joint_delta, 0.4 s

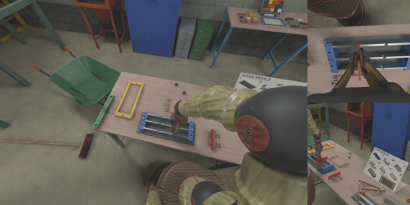R joints -27 -6 37 121 0 28 22, 352 162 93, -1 0 -100, -7 100 0, 7. Torso joints 255. Base. Camera 40 214 872, 51 16 -85, 30 -95 0

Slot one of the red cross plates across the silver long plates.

R503509511498508478494493 B500500500
